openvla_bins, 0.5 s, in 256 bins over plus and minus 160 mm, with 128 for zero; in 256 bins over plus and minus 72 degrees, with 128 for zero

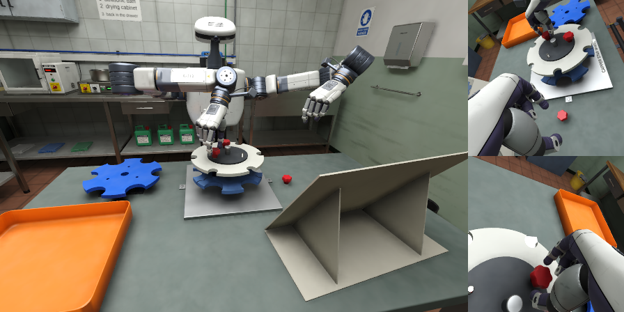R -61 -25 674, -2 90 43, -43 38 -82, 26, tips 15 18 124, 15 75 125, 7 43 74, -10 40 66, -21 39 59. L 275 -132 740, -11 82 56, 87 -19 46, 26, tips 15 -19 124, 15 -75 125, 7 -44 74, -10 -40 66, -21 -39 60. Base. Camera 420, 3 -90 -44

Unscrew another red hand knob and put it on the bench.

128 129 128 129 104 116 51 128 132 128 128 124 128 128 128 128 128 128 128 128 128 128 128 128 128 128 128 128 69 128 128 128 128 128 128 128 128 128 128 128 128 128 128 128 128 128 128
